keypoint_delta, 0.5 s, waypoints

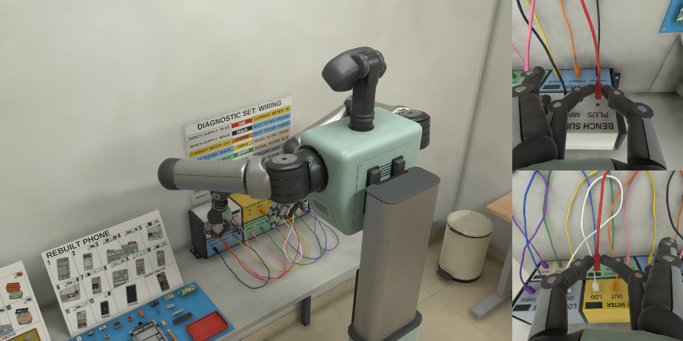R 95 1136 1597, -10 98 15, -82 1 -57, 7, tips 0 -14 144, 23 89 140, 0 10 146, -23 80 144. L -175 1157 1515, -11 97 20, -88 0 -47, 7, tips 0 14 145, 23 -79 144, 0 -11 147, -23 -80 144. Base. Camera 1299, -1 50 86, 100 3 0

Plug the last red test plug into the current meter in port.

R501500501494500497505500505t500505498i500501499m500493497r500500500 L498500503507500502495500496t500488495i500498499m500518492r500499499
